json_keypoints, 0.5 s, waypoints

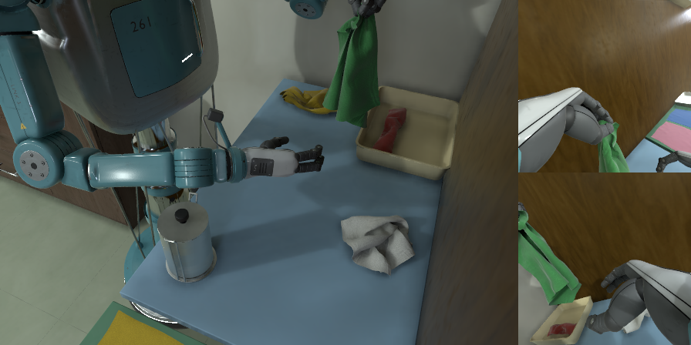R 472 23 1069, -8 95 -30, 99 11 7, 58, tips 15 10 124, 21 84 125, 4 83 125. L 491 147 1306, 27 -56 -79, -93 7 -37, 0, tips 16 -45 122, 21 -57 125, 4 -54 123. Base. Camera 791 -495 1582, -45 55 -70, 77 63 0
{"right": {"points": [482.1, -90.7, 1105.5, 433.3, 18.9, 1066.2, 510.9, 27.4, 1071.6], "thumb": [14.7, 10.3, 124.2], "index": [21.3, 83.7, 125.3], "middle": [3.7, 83.4, 125.3]}, "left": {"points": [458.9, 213.7, 1400.6, 481.6, 147.6, 1302.6, 500.2, 146.2, 1309.9], "thumb": [16.4, -44.7, 121.8], "index": [21.3, -56.7, 124.9], "middle": [4.4, -54.0, 123.4]}, "base": [0.0, 0.0, 0.000]}

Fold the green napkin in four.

{"right": {"points": [535.8, -41.0, 1074.6, 465.7, 61.1, 1047.6, 544.3, 83.1, 1050.2], "thumb": [14.7, 8.9, 124.2], "index": [21.3, 85.2, 125.3], "middle": [3.7, 85.0, 125.3]}, "left": {"points": [456.5, 195.7, 1401.3, 474.1, 128.1, 1303.2, 492.5, 125.3, 1310.5], "thumb": [18.5, -62.1, 113.6], "index": [20.0, -40.6, 117.8], "middle": [4.9, -50.3, 121.2]}, "base": [0.0, 0.1, 0.000]}
